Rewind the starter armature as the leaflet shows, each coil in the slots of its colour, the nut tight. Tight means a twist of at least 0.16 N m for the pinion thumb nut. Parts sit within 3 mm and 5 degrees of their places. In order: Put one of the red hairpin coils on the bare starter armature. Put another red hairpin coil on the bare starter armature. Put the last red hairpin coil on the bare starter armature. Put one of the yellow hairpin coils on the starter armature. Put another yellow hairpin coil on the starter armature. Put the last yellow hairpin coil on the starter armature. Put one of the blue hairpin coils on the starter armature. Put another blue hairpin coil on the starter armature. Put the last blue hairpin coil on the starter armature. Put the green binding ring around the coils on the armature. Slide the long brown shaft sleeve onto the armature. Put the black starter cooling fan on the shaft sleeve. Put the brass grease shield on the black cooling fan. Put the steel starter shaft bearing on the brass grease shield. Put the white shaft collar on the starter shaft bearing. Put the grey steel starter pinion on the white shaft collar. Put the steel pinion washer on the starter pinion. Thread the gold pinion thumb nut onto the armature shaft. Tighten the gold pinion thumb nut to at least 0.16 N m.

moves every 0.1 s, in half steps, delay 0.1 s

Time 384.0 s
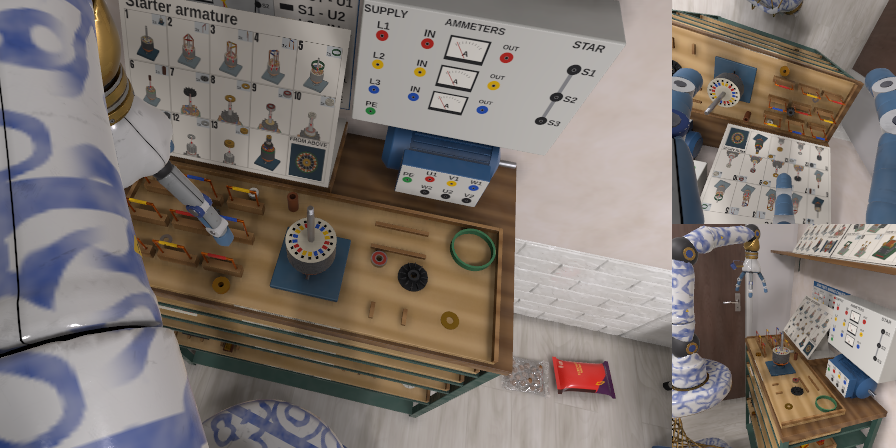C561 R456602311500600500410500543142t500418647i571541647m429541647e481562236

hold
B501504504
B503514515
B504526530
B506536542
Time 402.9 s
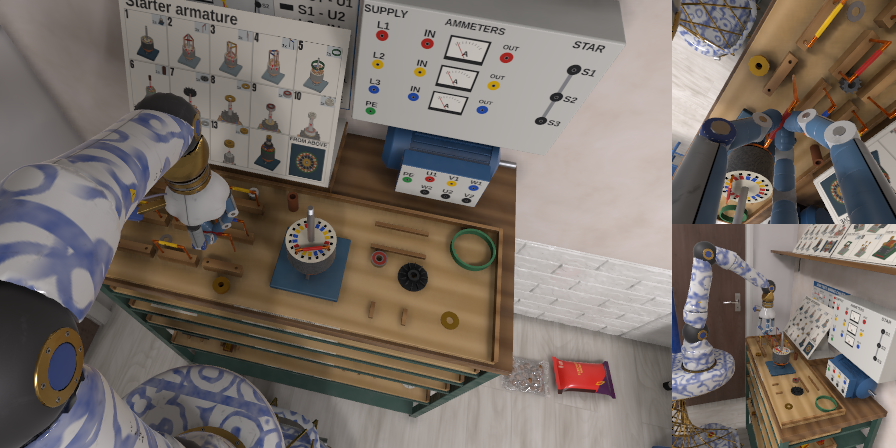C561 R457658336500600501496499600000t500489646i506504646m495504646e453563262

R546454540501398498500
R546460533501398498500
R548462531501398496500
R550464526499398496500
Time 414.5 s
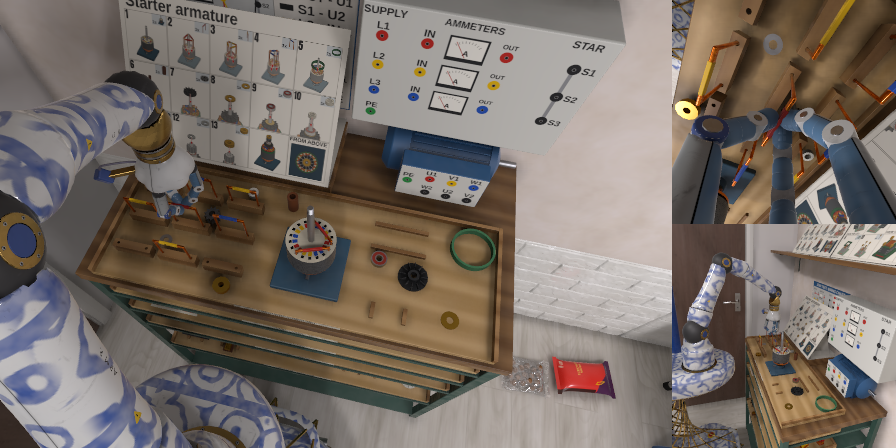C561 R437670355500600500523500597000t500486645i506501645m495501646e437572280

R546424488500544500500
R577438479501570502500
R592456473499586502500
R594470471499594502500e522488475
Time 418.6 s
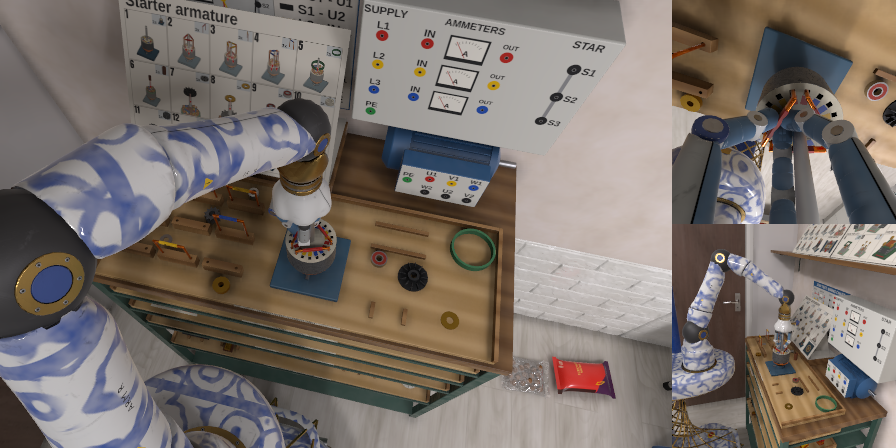C561 R492666336499600499592500461001t500486645i506501646m495501646e448569278

Rt500499500i501501500m499500500
Rt500499500i501501500m499501500
Rt500498499i502501499m499501499
Rt500498499m498501499
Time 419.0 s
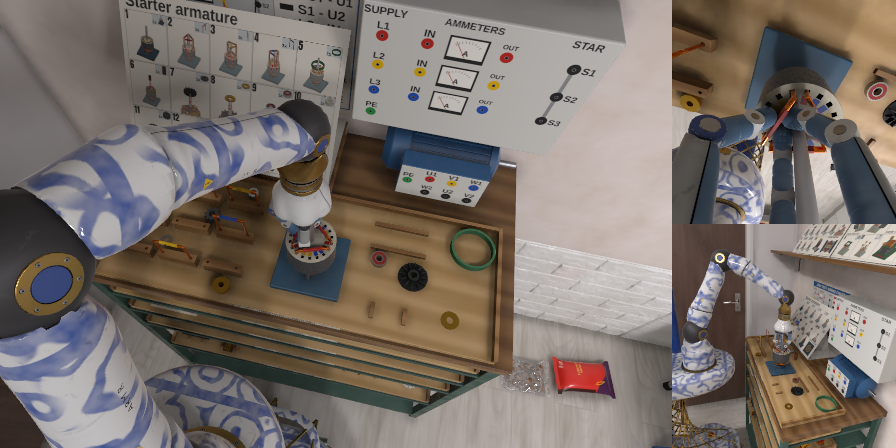C561 R492666336499600499592500461006t500483645i508503646m493503646e448569278

Rt500498500
Ri505504500m495503500
Rt500499502i505504501m494505501
Rt500501501i505504501
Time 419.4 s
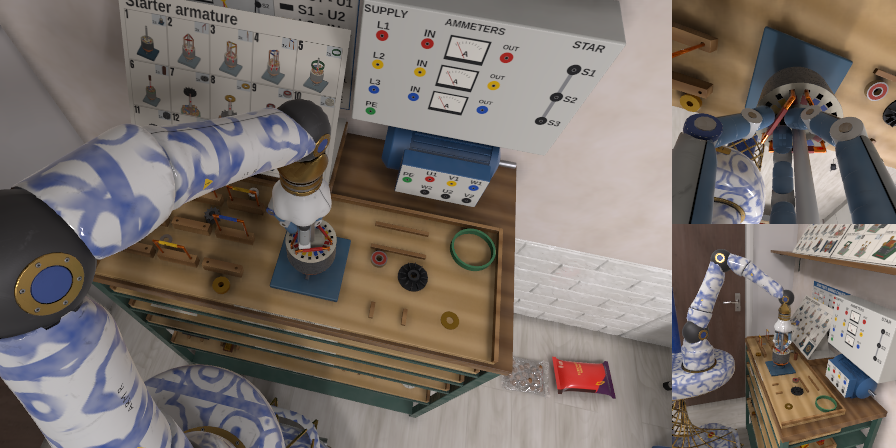C561 R492666336499600499592500461015t500481646i513506646m488506646e448569278

Rt500502501
hold
R500498500t500497500i505504501m496503500
R500480500t500494500i508506501m494504500
R497460503i509506501
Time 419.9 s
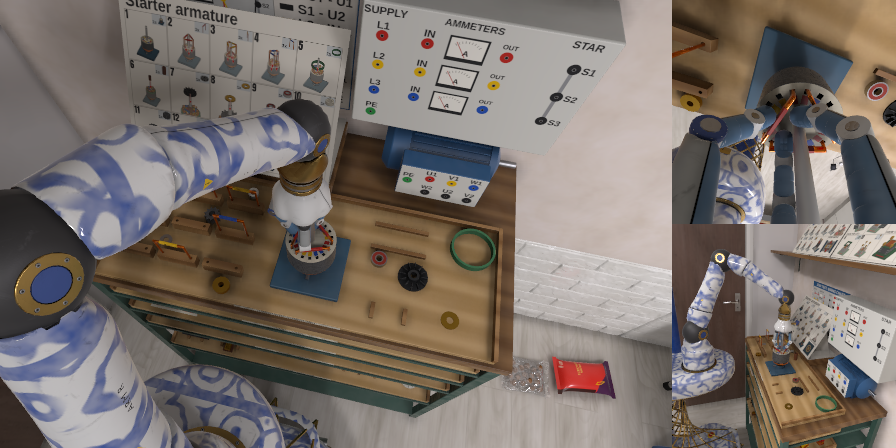C561 R492666336499600499592500461020t500481646i515508646m485509646e448569278

R478446520i504503500
R459446540498498501500i501500500
R447464551498480501500i498499500e479510516
R447488551501456502500e481514522
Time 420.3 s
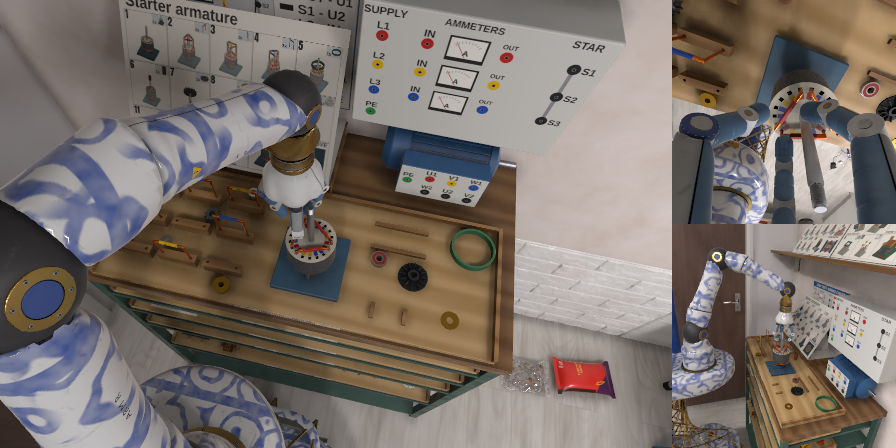C561 R486655342499600498593500463031t500477646i521512646m480512647e446569277

R449502549502430501500
R450506546502412501500
R454510543502402501500
R456512543502402501500
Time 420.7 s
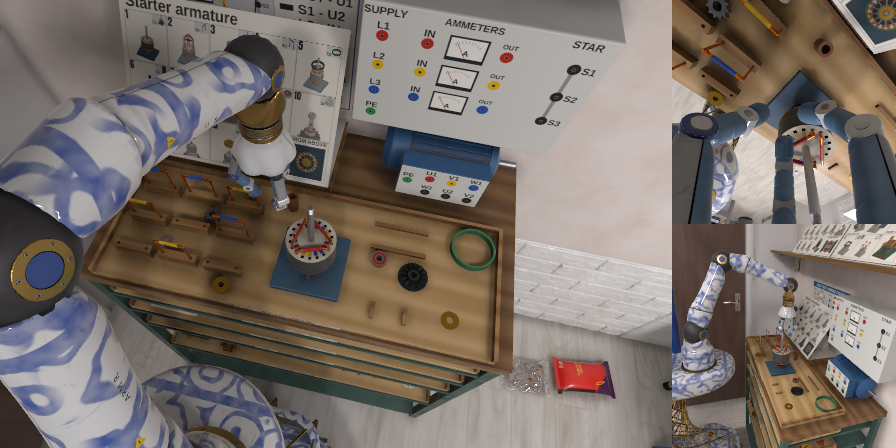C561 R476655352500600498599501515030t500477646i520511647m480512647e444572282

R457516540502402501500
R459520540502402501500
R461526539502402501500
R460534538502408501500
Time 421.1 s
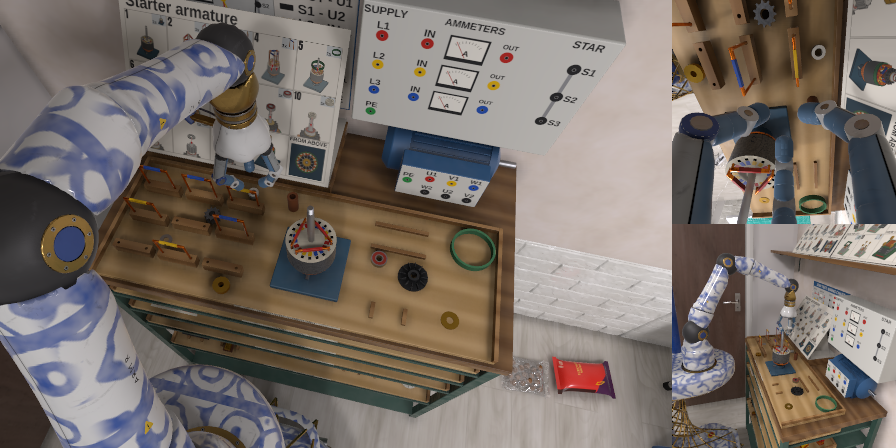C561 R467659361500600499564500576030t500477646i520511647m480512647e445575287

R470538527502428501500
R484536517502452501500
R493522506501476502500
hold
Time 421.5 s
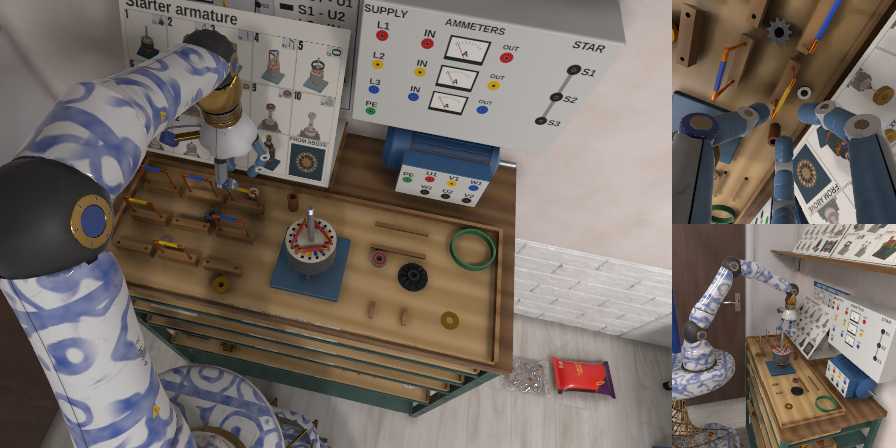C561 R462667366500600500523500597030t500477646i520511647m480512647e445577291

hold
hold
hold
R502516501e491506506
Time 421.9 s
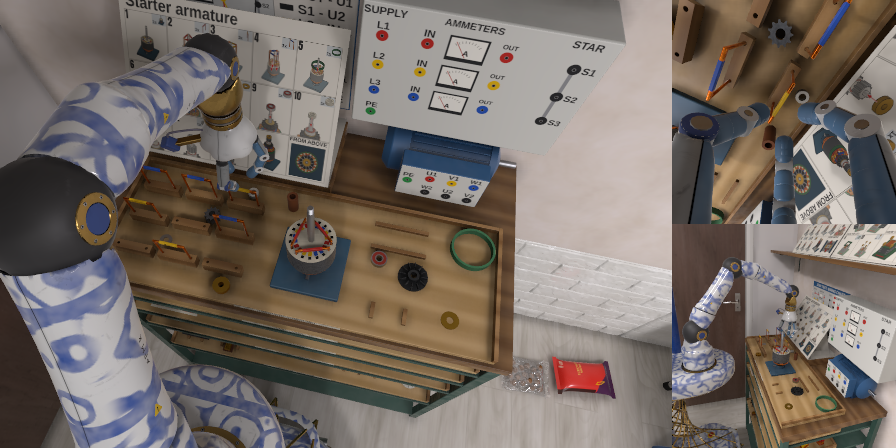C561 R462667366500600500522500597030t500477646i520511647m480512647e445577291

R503532503t500502500i499499500m501499500
R501538504t500503499i496497498m505497498
R502536501t500501500i498499500m502499500
R502530499t500504500i497498500m504498500
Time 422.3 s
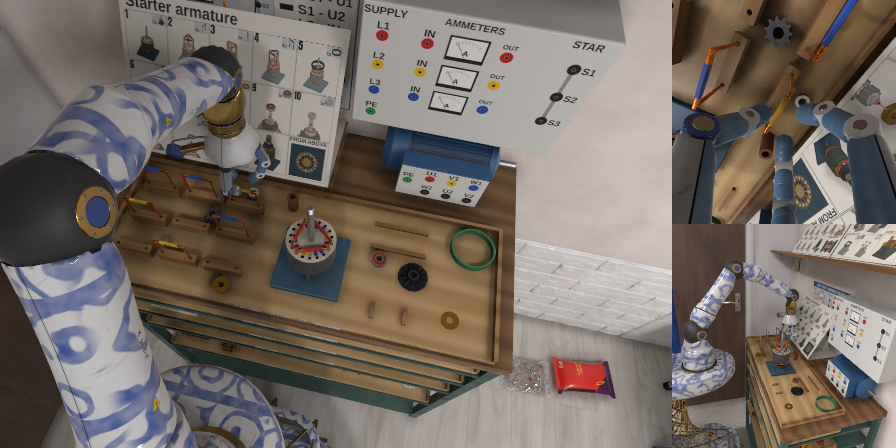C561 R462674367500600500522500597024t500479646i517510646m483510646e444580294

R500522500t500503501i498499501
Rt500504500i497498500m503498500
R500502500t500502499i496498499m503498499
Rt500507497i490494495m510494495
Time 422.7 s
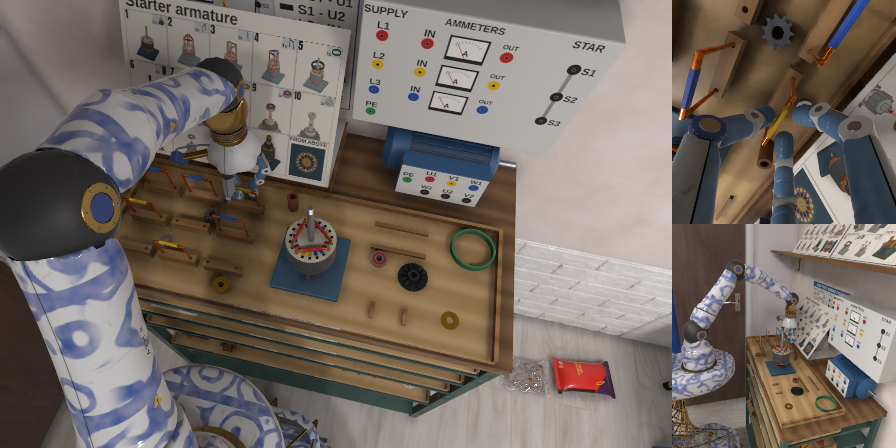C561 R462677367500600500522500597017t500483646i514508646m486508646e444580295

Rt500504501i497498501m503498501
Ri499499502m501499502
Rt500496501i500500502m500500502
Rt500496500i496498500m503498500
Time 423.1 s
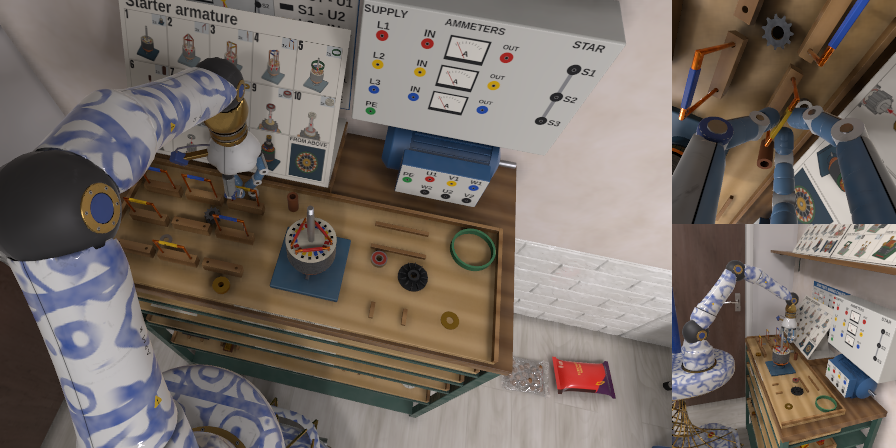C561 R462677367500600500522500597009t500486647i511506647m490506647e444580295

Rm504497500
Ri496498500m504498500
Ri496498500m504498500
Rt500503499i497498498m504498498
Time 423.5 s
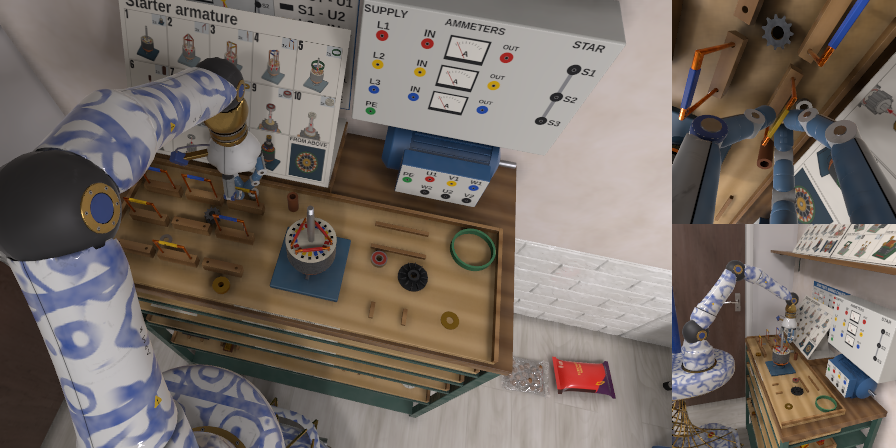C561 R462677367500600500522500597006t500483647i507504647m493504647e444580295

Rt500509496i490494493m511494493
Rt500505500i497499499m503499499
Rt500501500i496499498m504498498
Rt500506496i489495493m512494493
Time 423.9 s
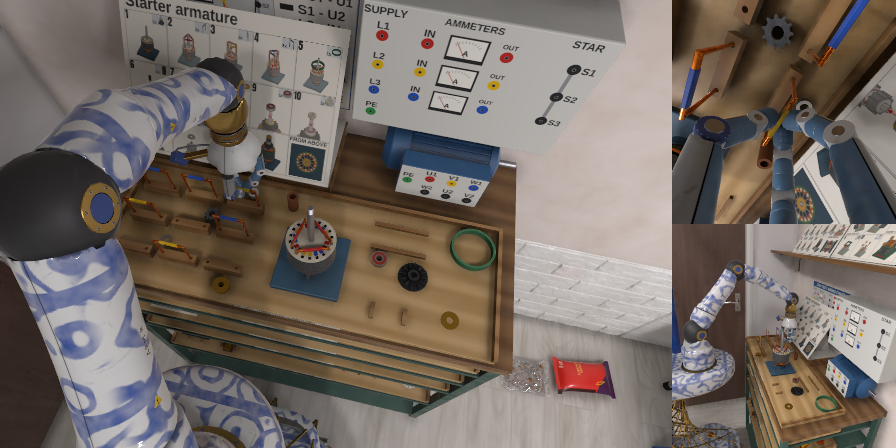C561 R462677367500600500522500597003t500486647i507503647m494503647e444580295

Rt500512493i482490487m518490487
Rt500513493i481490487m519490486
R500498500
R500492500m518491487
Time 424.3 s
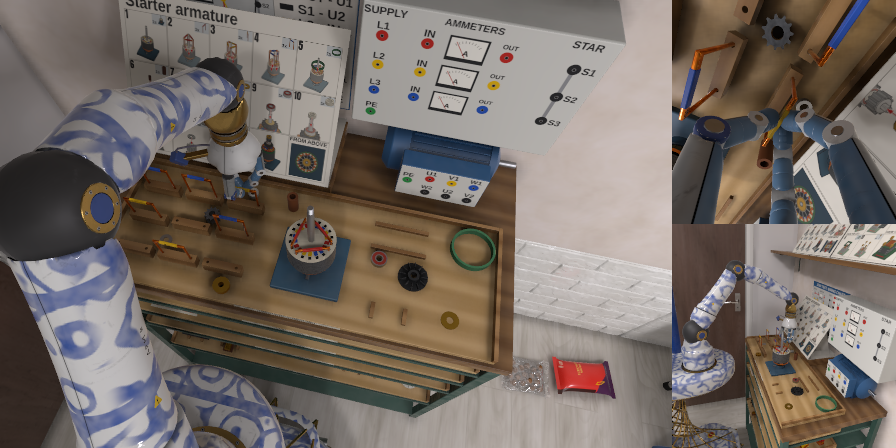C561 R462677367500600500522500597000t500487645i505502645m495502646e444580295

R500486500
R500482500
R500484500
hold
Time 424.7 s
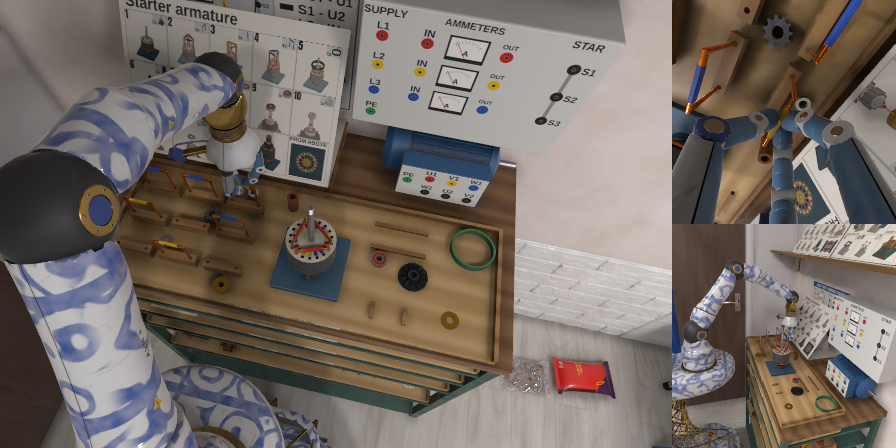C561 R462674367500600500522500597000t500487645i505502645m495502646e444580294

hold
hold
R500478500
R500454500
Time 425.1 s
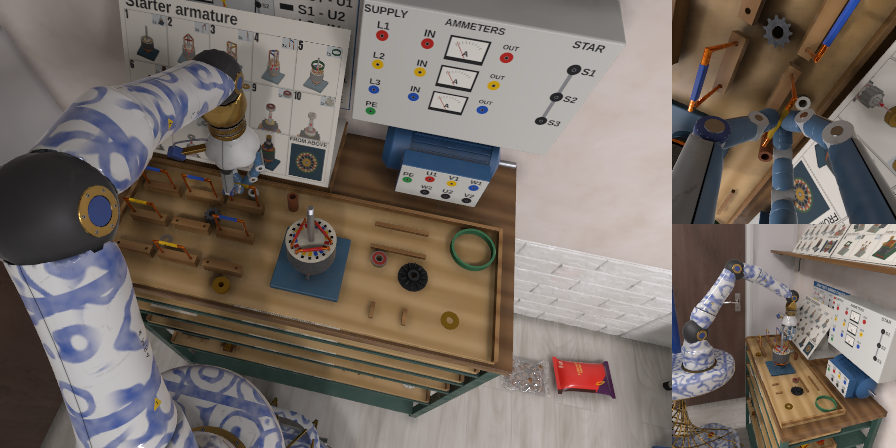C561 R462672367500600500522500597000t500487645i505502645m495502646e444579293

R501436498500508500500
R505430497499522498500
R518436491499550498500
R533448485500576500500
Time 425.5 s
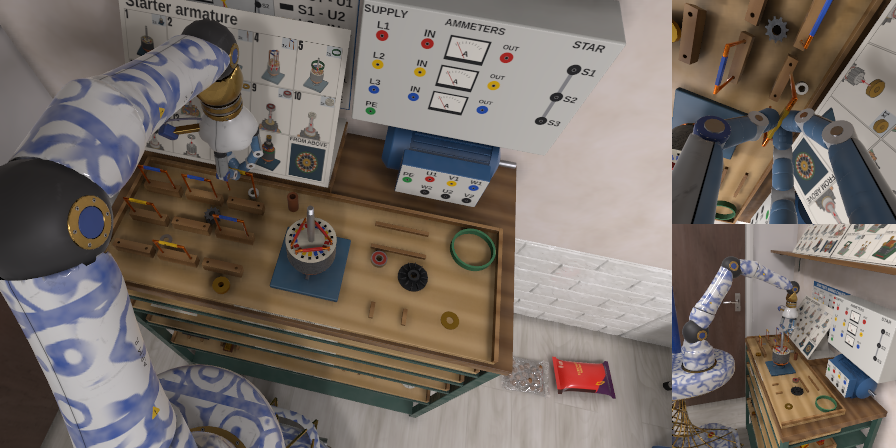C561 R464657365500600500546499589000t500487645i505502645m495502646e445576289

R543462482502592499500
R544474480502598499500
R542482478500600500500e491494490
R540484479501600502500e490496492
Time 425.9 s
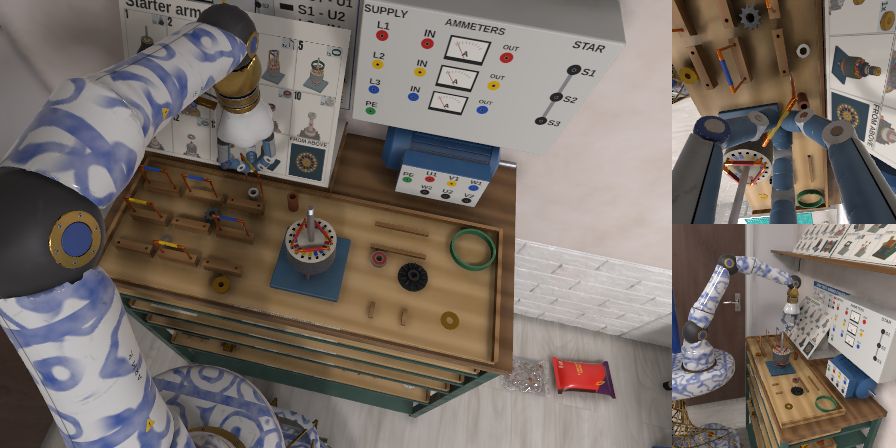C561 R472652362500600501589499546000t500487645i505502645m495502646e445574286

R540486481502600501500
R540488481502600499500
R540488479500600500500
R537490478501600502500
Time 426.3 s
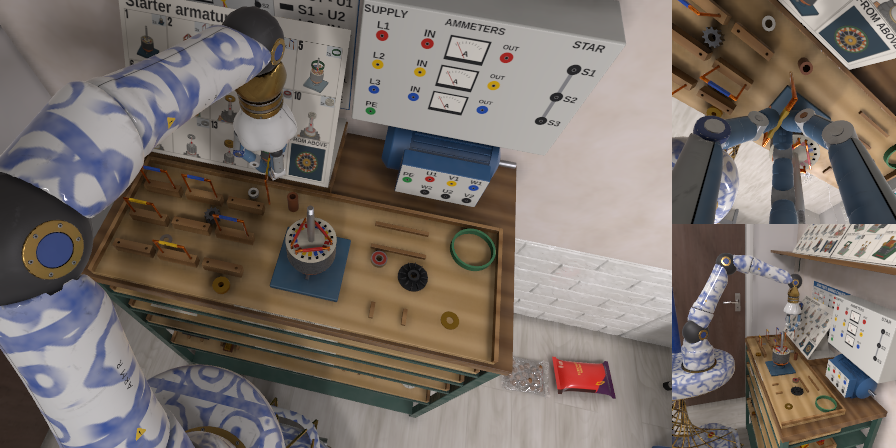C561 R481650357500600503597500474000t500487645i505502645m495502646e444573284

R539492477502600501500
R539492475502600501500e487502499
R540492473501600502500e486504502
R539494469501600502500e488504501
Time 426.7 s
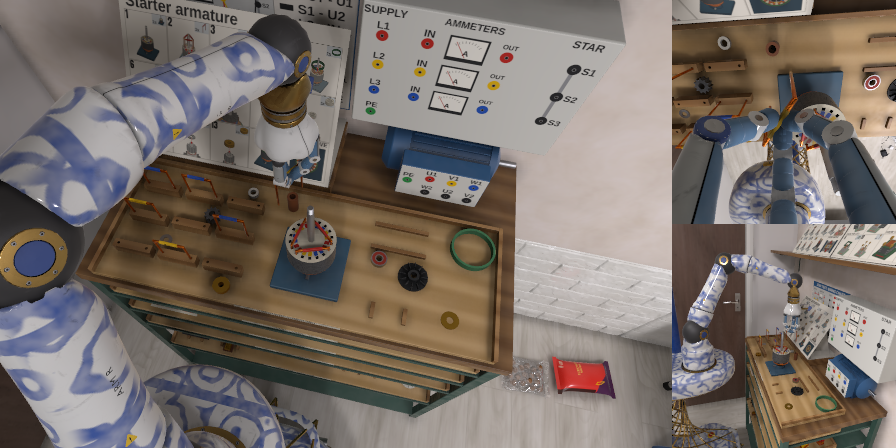C561 R489648352501600504555503417000t500487645i505502646m495502646e442573284

R540494462501600502500e487502497
R536496455501596504500e486500493
R525498454503578503500
R514500459501556502500
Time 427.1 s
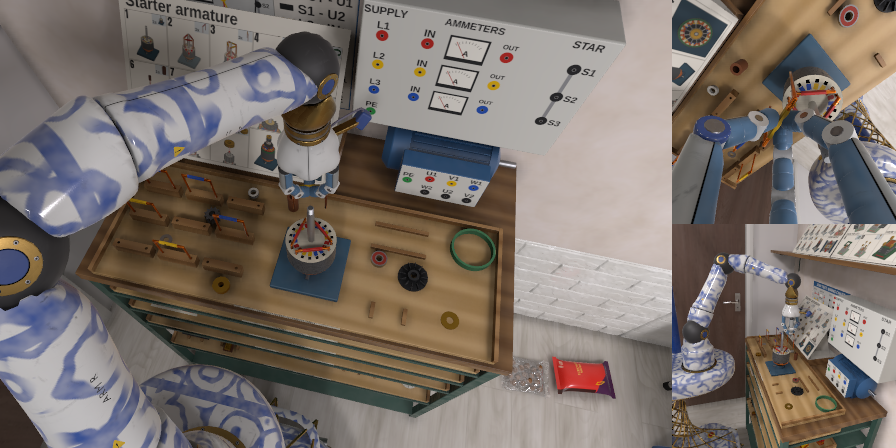C561 R496647343501600506491506401000t500487645i505502646m495502646e439573282

R503500474500530500500
hold
hold
hold
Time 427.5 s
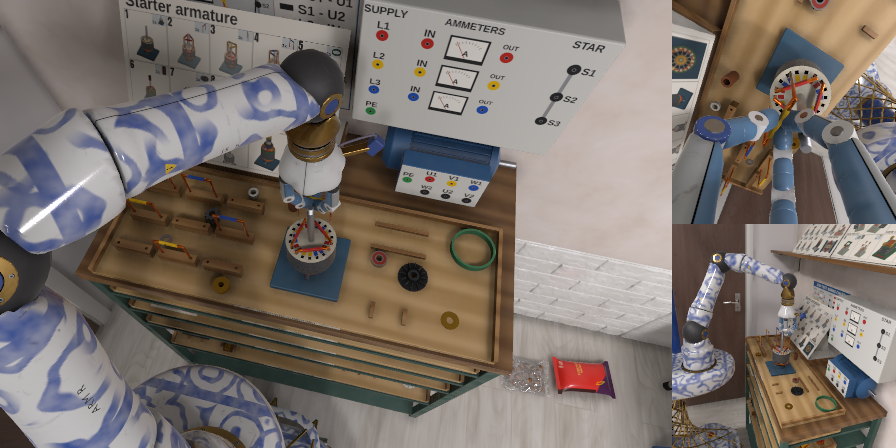C561 R497647340501600506478506403000t500487645i505502646m495502646e438572280

R499502498496500501500
R499506496492500500500
R500508494492500500500
R499510496494500500500
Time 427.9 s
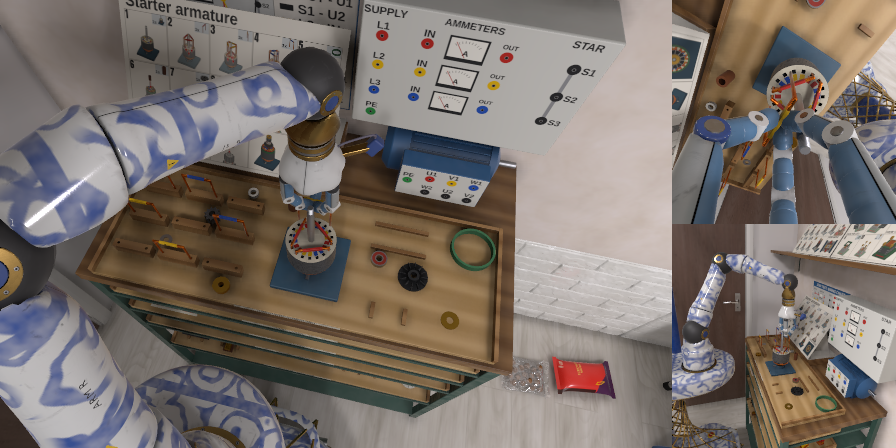C561 R496649339501600501478501403000t500487645i505502646m495502646e438573282

R499510496
R500510500
R500510500
R502510499
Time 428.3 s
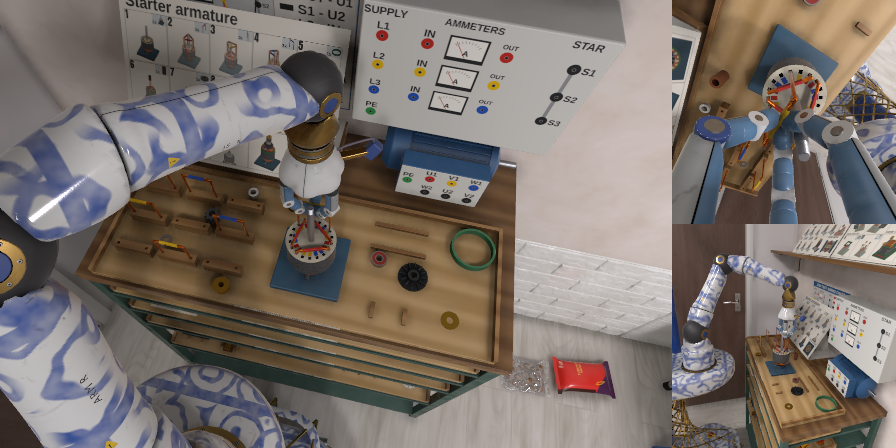C561 R496651339501600500478500402000t500487645i505502646m495502646e437574283

R500510500
hold
hold
R500502500
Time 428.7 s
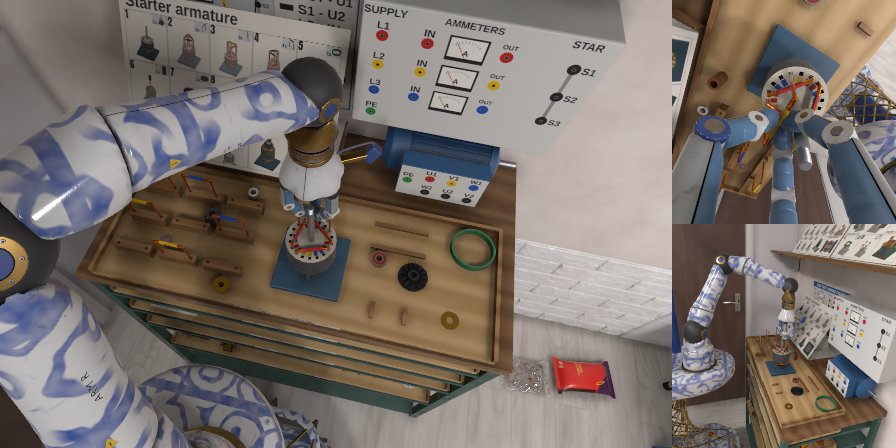C561 R496652339501600500478500402000t500487645i505502646m495502646e437574284

R502514499
R502526499
R500536500496500501500
R500538500494498502500
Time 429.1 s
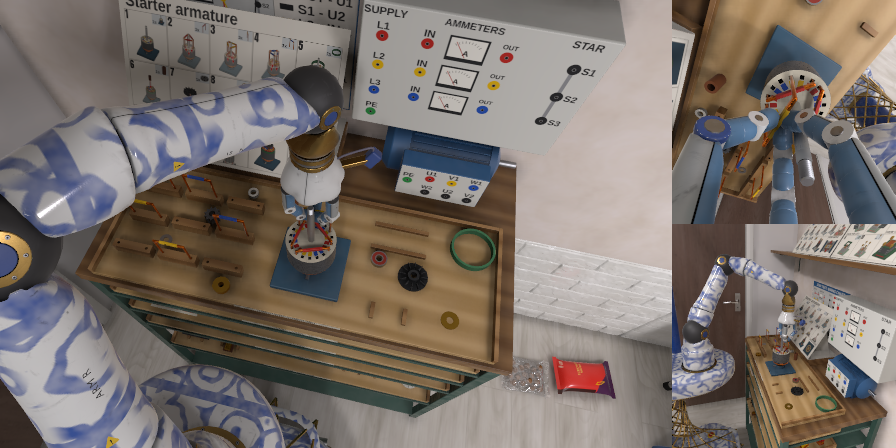C561 R496657339501600499478499403000t500487645i505502646m495502646e437576286

R500534500496500501500
R500528500498500501500
R499518498
R500510500t500509496i486493491m514493491
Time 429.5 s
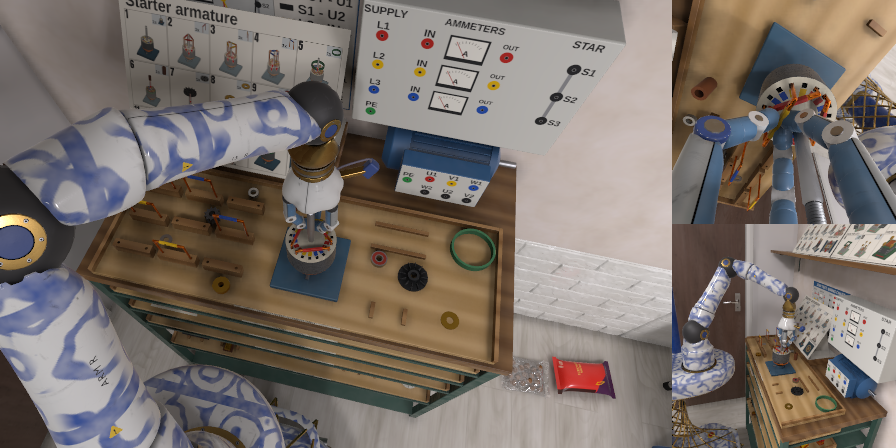C561 R496663339500600497478497402000t500487645i505502646m495502646e437578289

Rt500503498i495498497m505498497
Rt500499500i501500500m499500500
Rt500498500i501500500m499500500
Rt500498500i501500499m499500499
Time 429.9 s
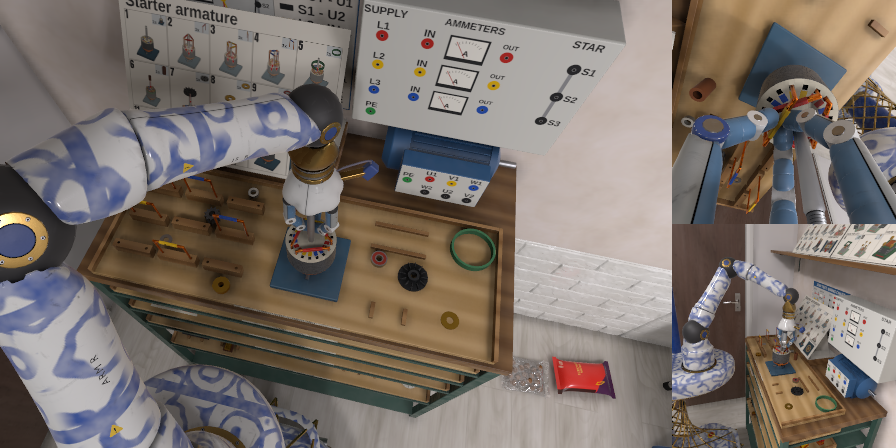C561 R496663339500600497478497402004t500485645i507503646m493503646e437578289

Rt500497500i502501499m498501499
Rt500496501i503501500m498501500
Rt500496501i502501500m498501500
Rt500496501
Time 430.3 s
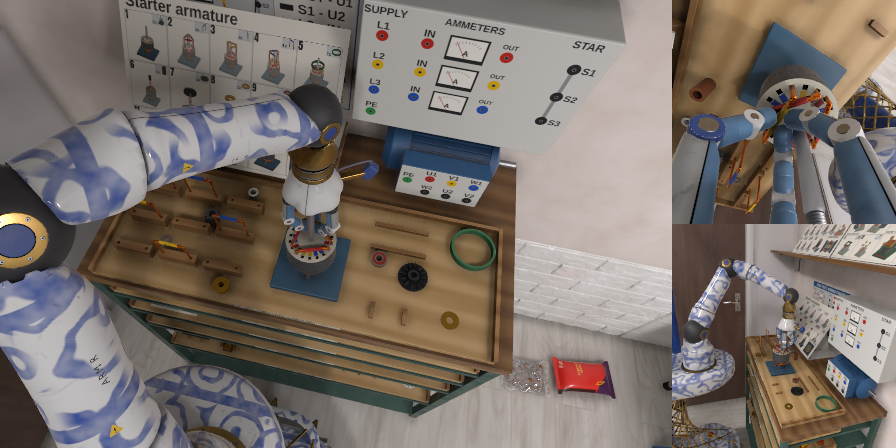C561 R496663339500600497478497402009t500483645i509504646m491504646e437578289

hold
Rt500497501
hold
hold
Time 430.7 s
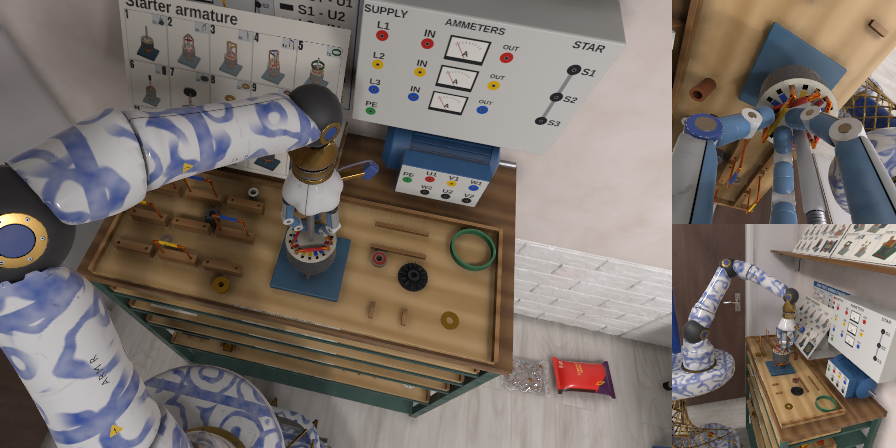C561 R496663339500600497478497402010t500481645i509504646m491504646e437578289

hold
R500478500t500496501i503502500m497502500
R498456501500494500500t500489502i510506501m490506501
R489444505500468500500t500493501i509506501m490506501
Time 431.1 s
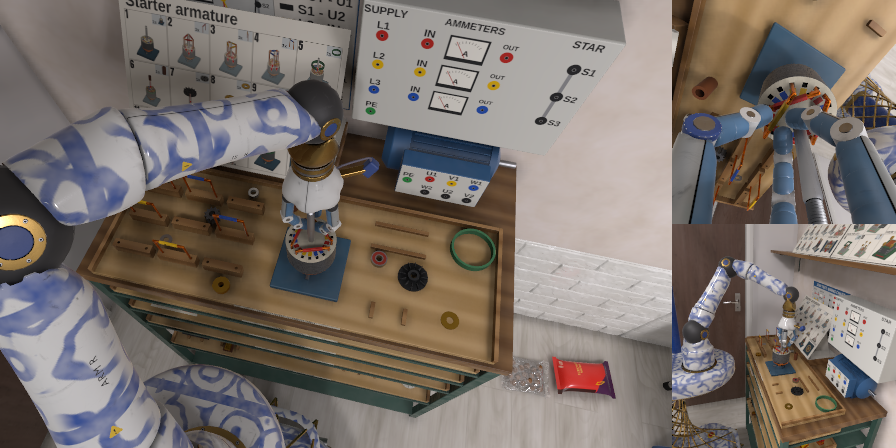C561 R496659339501600497480497402018t500477646i513506646m487506646e437576287

R477444514501440502500t500498501i507505501
R461454523499416504500t500503500m497503500
R449468526499404504500t500504500
R444482523501398504500
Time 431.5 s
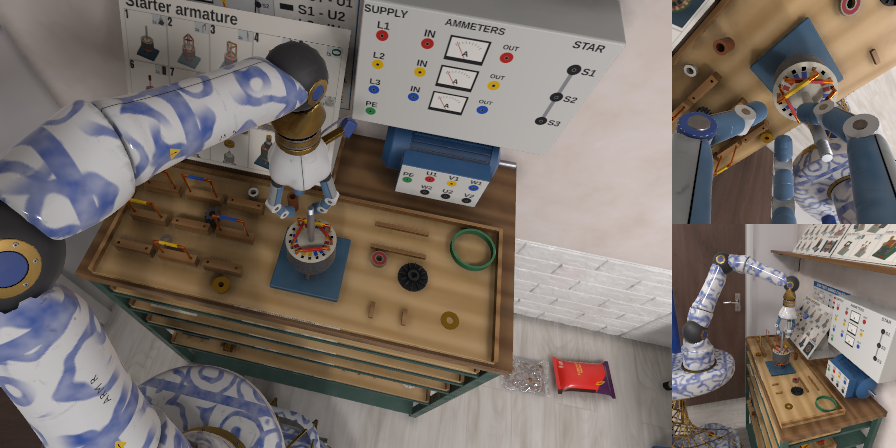C561 R489650343501600497534497406030t500476647i519511647m481511646e440572281

R443490519501396504500
R446498516501394504500
R446502514501394504500
R447504510501396504500e504492482
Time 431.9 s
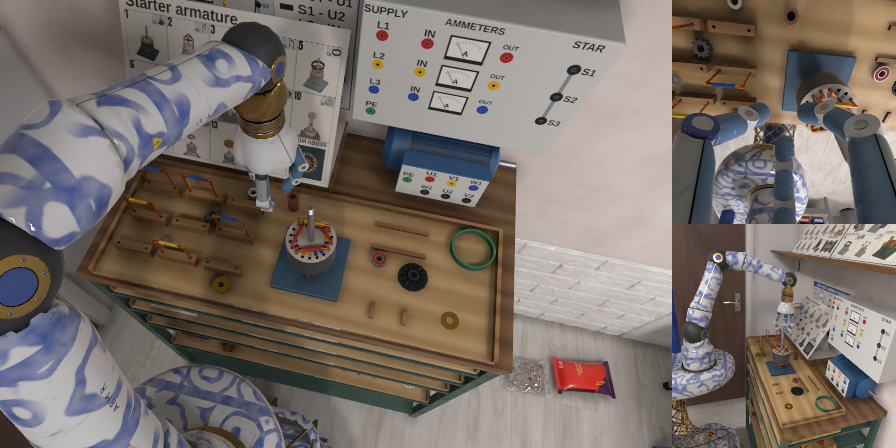C561 R477649347501600498590498456029t500477647i519511647m481511646e443569276

R446504506501396504500e502492483
R445508502501396504500e504492484
R446510500501396504500
R444510498501396502500
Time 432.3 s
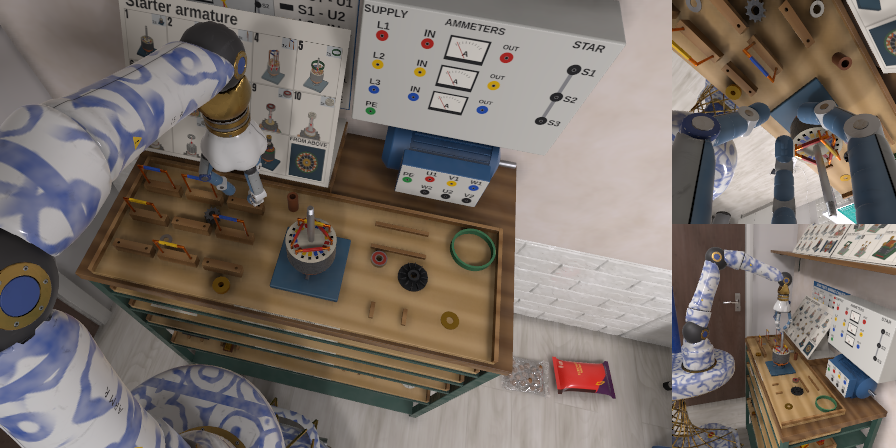C561 R466650348500600499595500530029t500477647i519511647m481511646e444568273

R441512495501396502500
R437516490501396502500
R434520485501400502500
R430524479501416502500
